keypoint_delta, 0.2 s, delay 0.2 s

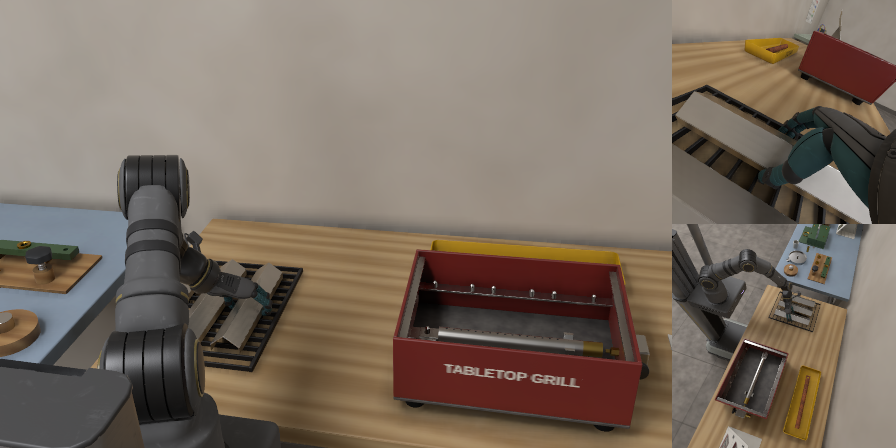R -202 777 1139, 9 91 41, 97 0 -23, 54, tips 13 5 105, 20 72 105, 6 72 106. Base. Camera 1621, -2 47 88, 100 4 0

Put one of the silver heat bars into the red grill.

R500491500517500496481500504t501521498i499488499m499488498 B500500500
